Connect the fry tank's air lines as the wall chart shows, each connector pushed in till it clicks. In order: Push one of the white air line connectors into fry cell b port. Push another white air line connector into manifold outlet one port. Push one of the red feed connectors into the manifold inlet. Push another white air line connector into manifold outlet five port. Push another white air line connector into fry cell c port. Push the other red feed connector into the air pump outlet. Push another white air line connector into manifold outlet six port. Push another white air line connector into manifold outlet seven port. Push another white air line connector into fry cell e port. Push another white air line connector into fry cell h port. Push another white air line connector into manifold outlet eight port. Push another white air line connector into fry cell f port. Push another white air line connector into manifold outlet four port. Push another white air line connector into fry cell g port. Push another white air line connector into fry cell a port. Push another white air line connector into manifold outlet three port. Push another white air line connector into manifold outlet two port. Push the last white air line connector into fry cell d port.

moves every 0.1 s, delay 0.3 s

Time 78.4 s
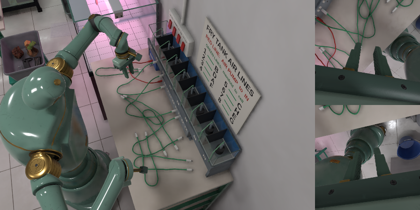C559 R466779334492597525531526409026e434744261 L468763453513598489434500425026e425736516

L532518470497504496500
L537521464496505496500
L540523460495505495500
L542524459495506494500
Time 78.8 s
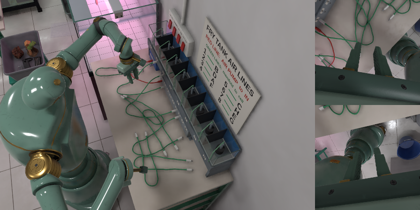C559 R466779334492597525531526409026e434744262 L476768445515598486431500427026e431739513

L542524459495506494500
L542525459494505495500
L542525460494505495500e522532464
L542524460494506494500e519531461
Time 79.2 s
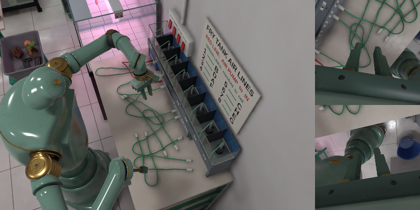C559 R466779334492597524531526409026e434744262 L493779427520596478425500433026e445748500

L541524460494505494500e516528459
L540526461495505495500e513524458
L538530462495505495500
L533537468495504495500
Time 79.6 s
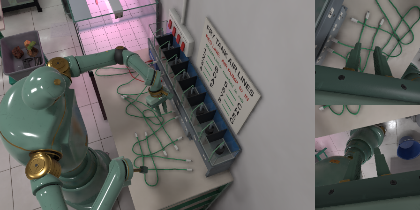C559 R466779334492597524531526409026e434744262 L512790409523592468420499440026e455760484

L525544476496503496500
L518548484497502497500
L512549489
L508540493499500498500
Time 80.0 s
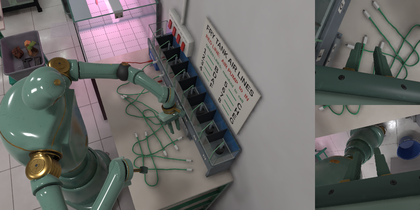C559 R466779334492597525531526409026e434744262 L527805394524588460416499446026e460770465

L506528496499500498500
L503515498
L500504499500500499500
hold
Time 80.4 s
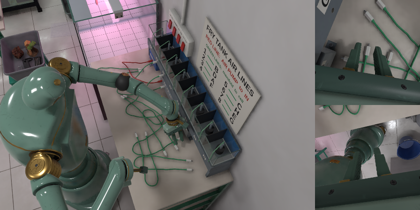C559 R466779334492597525531526409026e434744262 L532824389525587457415499448026e459779455

hold
L497509501502500501500
L493518500504501502500
L493521499504501502500
